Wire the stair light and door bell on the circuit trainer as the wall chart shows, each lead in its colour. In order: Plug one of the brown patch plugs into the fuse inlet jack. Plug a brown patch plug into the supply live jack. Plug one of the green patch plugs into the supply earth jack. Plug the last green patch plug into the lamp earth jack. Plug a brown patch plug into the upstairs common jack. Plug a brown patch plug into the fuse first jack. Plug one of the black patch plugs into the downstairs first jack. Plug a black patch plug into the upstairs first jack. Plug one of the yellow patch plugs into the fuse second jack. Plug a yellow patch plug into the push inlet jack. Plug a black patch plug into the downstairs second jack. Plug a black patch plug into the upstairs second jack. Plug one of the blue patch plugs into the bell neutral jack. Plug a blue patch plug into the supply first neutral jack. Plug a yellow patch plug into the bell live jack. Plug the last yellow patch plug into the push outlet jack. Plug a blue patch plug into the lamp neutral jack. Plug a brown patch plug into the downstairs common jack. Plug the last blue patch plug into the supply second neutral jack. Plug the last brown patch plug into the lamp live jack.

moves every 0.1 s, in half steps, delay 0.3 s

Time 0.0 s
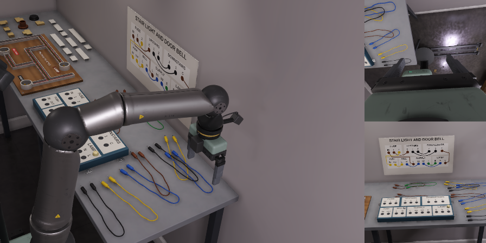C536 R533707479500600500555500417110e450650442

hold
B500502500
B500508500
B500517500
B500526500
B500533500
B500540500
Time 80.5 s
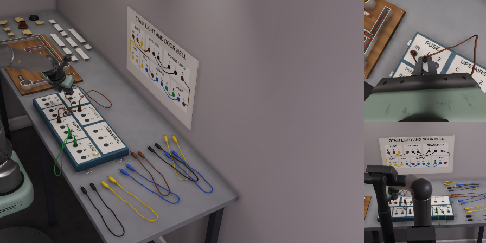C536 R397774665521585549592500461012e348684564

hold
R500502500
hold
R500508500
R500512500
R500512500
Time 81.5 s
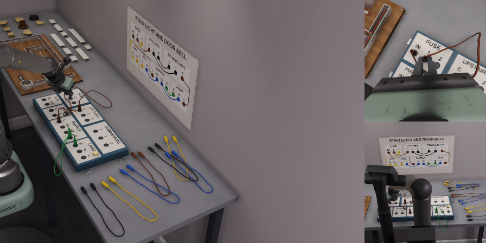C536 R398776665521585549592500461012e348684565

R500508500
R500514500
R500524500
R498528499
R500528500
R500520500
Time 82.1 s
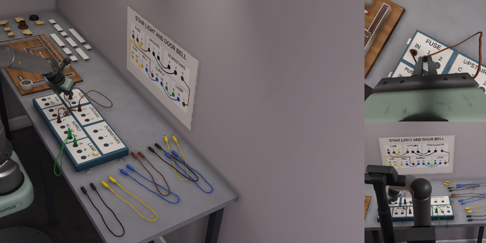C536 R398777665521584549592500461012e349684566

R500510500
R500504500
R500502500
hold
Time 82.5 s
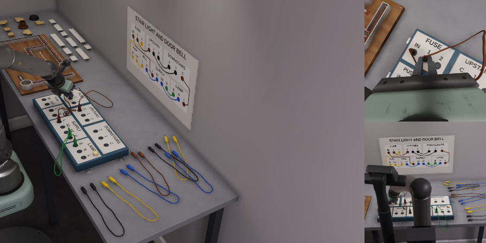C536 R397778665522584550592500461012e349684566

hold
R500502500499500502514
hold
hold
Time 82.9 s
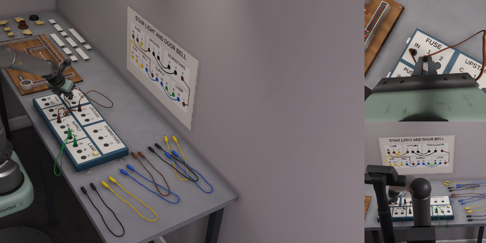C536 R397778665521585549592500461012e349684566

hold
R498494495
R496482490
R493464482497500501500
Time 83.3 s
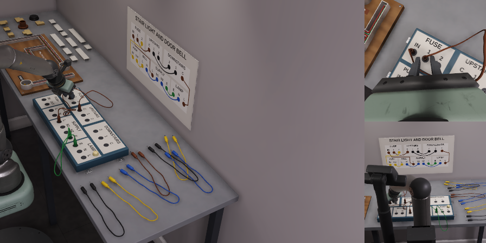C536 R397779665520585549592500461026e349684566

R489446476493500501500
R489432474485500505500e490504463
R490428476476500510500
R493436482476500511500
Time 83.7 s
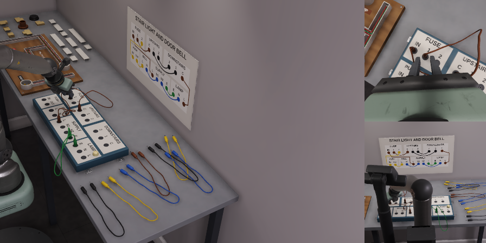C536 R396773662520586548592500461026e346685560

R495454487481500509500
R499474493487500505500
hold
R500498500
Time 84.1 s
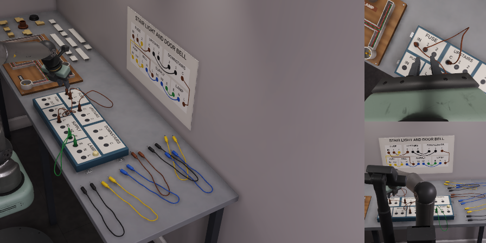C536 R394758657514593534592500461026e346685558

hold
hold
B500499500
B500493500
B500480500
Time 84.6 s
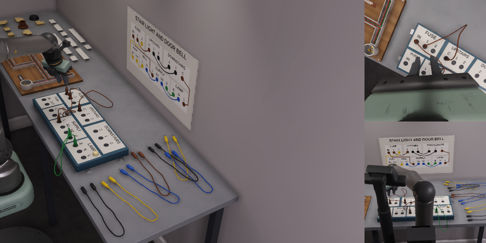C536 R394756656513595530592500461026e346685559

B500466500
B500454500
B499446500
B499441500
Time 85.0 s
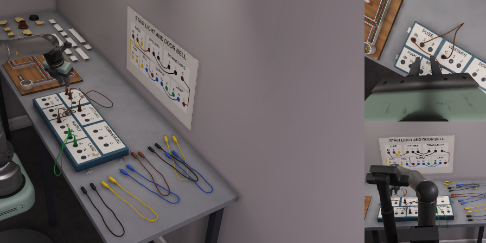C536 R398756650513595530592500461026e351685553

B500440499
B500443499
B500450500
B500460500
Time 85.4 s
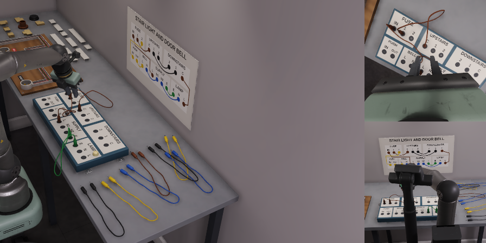C536 R413756629513594530592500461026e365685531

B500471500
B500485500
hold
hold
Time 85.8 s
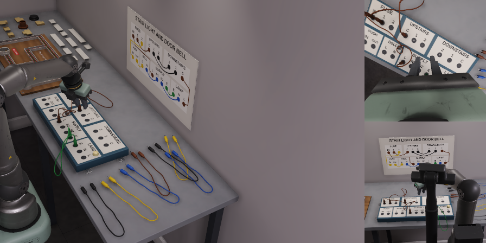C536 R423756612513594530592500461026e375685516

hold
hold
hold
R512500496497506501500
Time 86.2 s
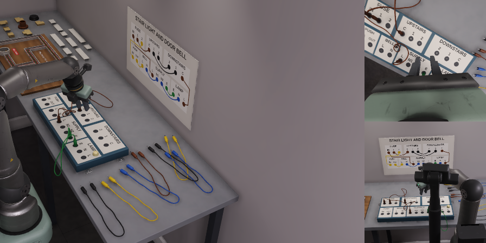C536 R423756612513594530592500461026e375685515

R528500490491516505500
R551500482483532510500
R569498475476546516500
R581498471472552521500
R586500471473556523500
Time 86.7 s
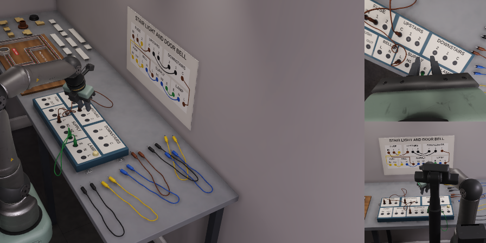C536 R429756610513597522586500449026e377684520

R583500472477556525500
R579498472482552527500
R575498475485550526500
R573500476487548527500
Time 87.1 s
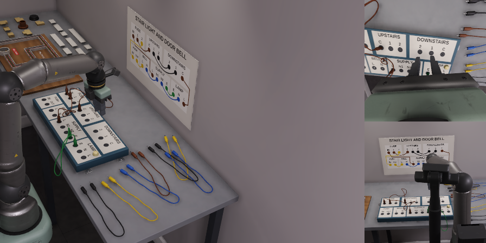C536 R448756604499600500558500418026e388686537

R568500478491544527500
R568502478494542526500
R565504479495542526500
R564506481498542525500
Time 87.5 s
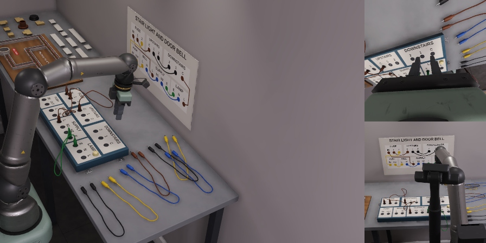C536 R464755598477597494524500403026e404692550

R562508482501540524500
R560512480503540525500
R560518482504540526500
R557522483507540525500
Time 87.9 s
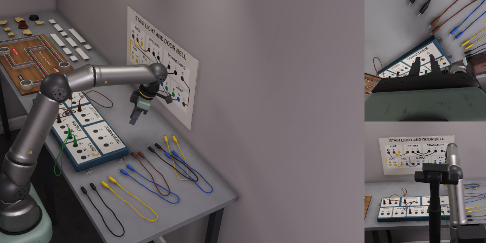C536 R476756595459591501496500400026e420701556

R554530484510540524500
R550538484510542524500
R544550488512542522500
R536556491515542521500
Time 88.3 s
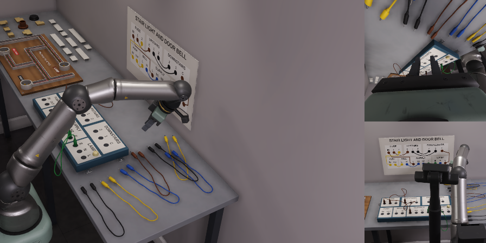C536 R491761590445580523462500407026e436711554

R525556493514540519500
R514550497514534514500
R506534500510522508500
R503520499505512504500
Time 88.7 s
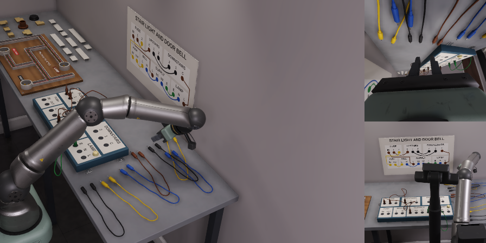C536 R499771588443568545438500422026e444716549

hold
hold
R499500502
hold
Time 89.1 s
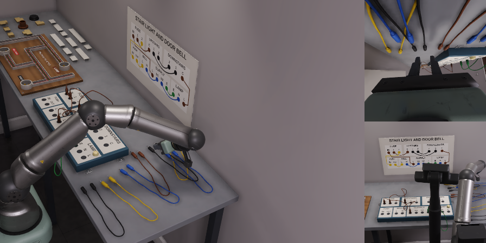C536 R500778588447562558427500432026e445716547

hold
hold
R495506507503500503500
R488512514505500504500
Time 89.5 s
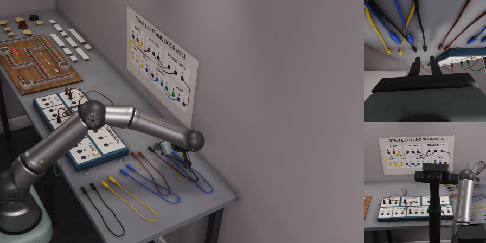C536 R500778588447562557427500432026e445716547

R477524523508500508500
R472532530510502508500e499506517
R479538524508502508500
R486534514
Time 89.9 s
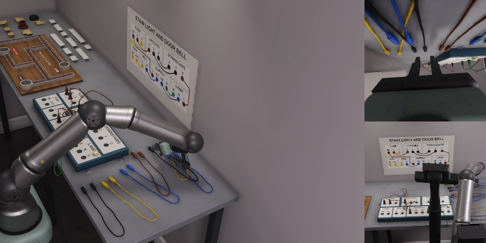C536 R497781591445558560427500432026e445717548

R495522507
R498510504
R501504498
hold
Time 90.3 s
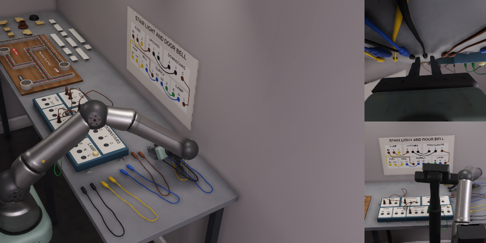C536 R494788595443554562426500432026e445718551

hold
R500500500502500501474
hold
hold
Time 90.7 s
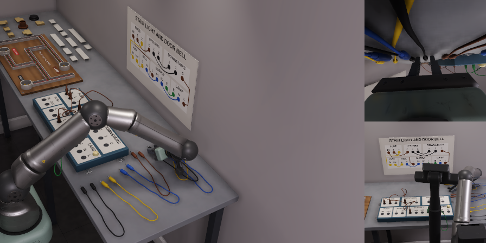C536 R494788595443554562426500432026e445719551

hold
hold
hold
R500486500496500498500
R497472501492500494500
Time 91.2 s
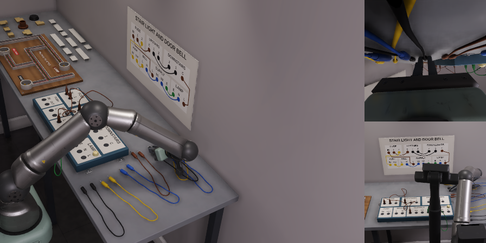C536 R494788595443553562426500432012e446719550

R496456500485500485500
R495446502478500480500
R488438502473500476500
R484438502472500473500
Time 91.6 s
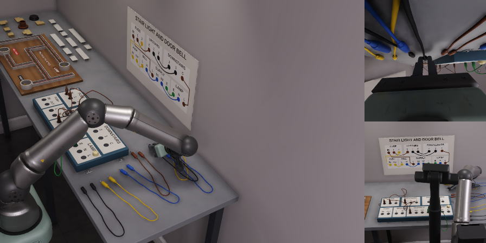C536 R493781595448563557426500432012e441714551

R478438501472498473500
R471442503471498475500
R462446503471500475500
R455454505473500476500
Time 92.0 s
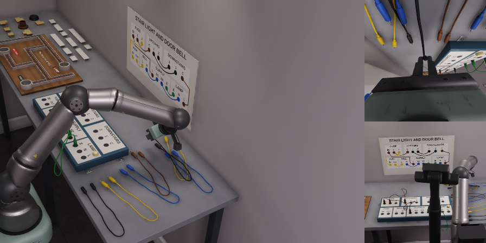C536 R489768595462582542427500432012e427703552

R448466506473500476500
R441476506471500475500
R437484506472500473500
R437492506473500476500
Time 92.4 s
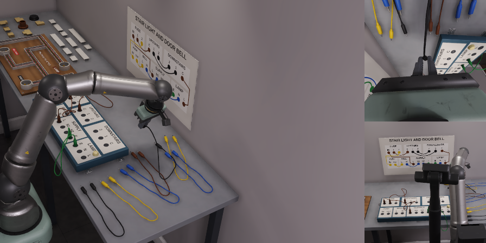C536 R480759596476594526426500432012e409694550

R435498505473500476500
R437502506471500475500
R434506507471500475500
R437510506471500475500
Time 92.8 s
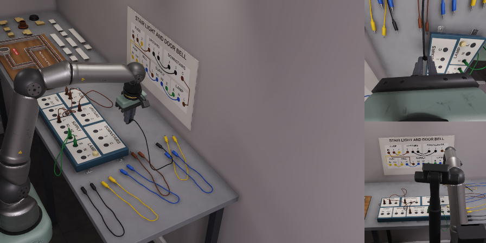C536 R464757597498600503426500432012e394688544

R438516504473500476500
R439524505473500476500
R446534505471500475500
R455542505473500476500
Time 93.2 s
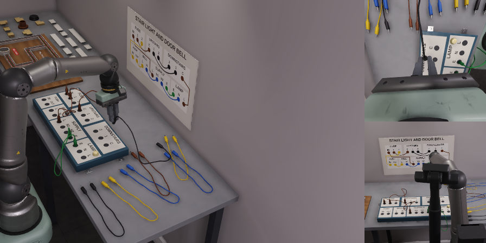C536 R450760599517597482426500432012e386686539

R471546503476500479500
R485544500481500483500
R494530500489500491500
R498516499
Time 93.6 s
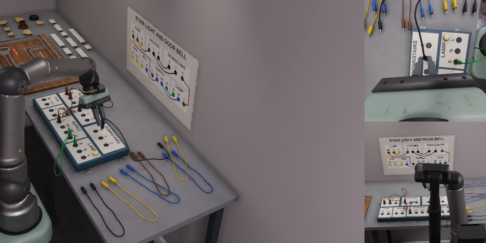C536 R442768599532588466427500432012e384687544

hold
R500502500500500500500
hold
hold
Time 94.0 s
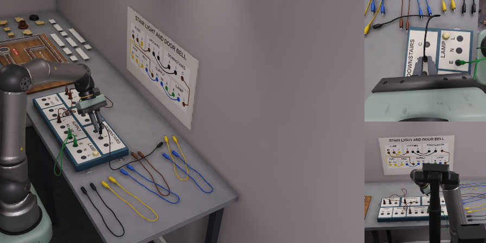C536 R441773599536585461427500432012e384688547

R502504501
R503510499
R503514499
R501516498
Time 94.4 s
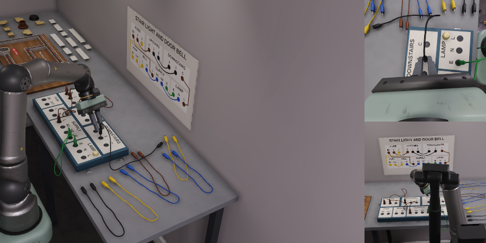C536 R441773599536585461427500432012e384688547

R500518500
R500518500
R500524500
R500528500
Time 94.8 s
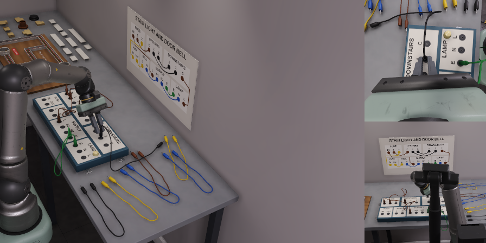C536 R442776599536585461427500432012e384688549

R500524500
R502518501502500501500
R502512501
R503504499
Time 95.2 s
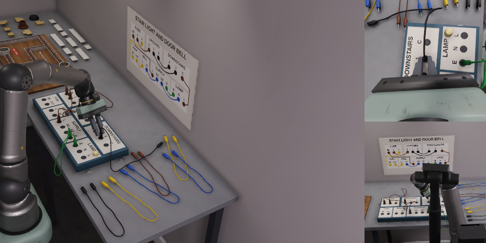C536 R441778599537584460427500432012e384689550

R503502499
hold
hold
R500500500500500500500
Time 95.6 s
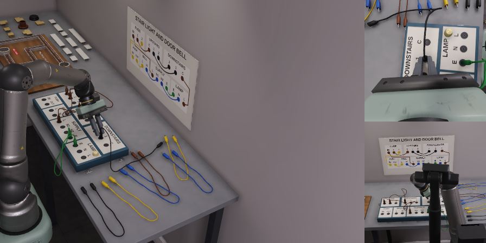C536 R441778599536585461427500432012e384689550

hold
hold
hold
R500500500500500500514
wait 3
R498496504
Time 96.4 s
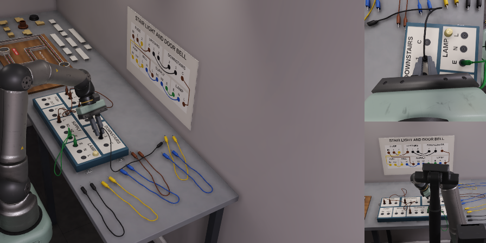C536 R441778599536585461427500432026e384689550

R492488510
R490476513503502503500
R496460514510510508500
R506452507514516512500
